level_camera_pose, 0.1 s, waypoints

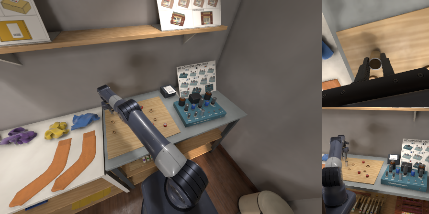R -384 672 601, -4 100 7, 90 0 43, 27. Base. Camera 1567, 0 72 70, 100 0 0
R404668400496600507590500543027 B500500500

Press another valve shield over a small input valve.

R405663400496600507590501543016 B500501500
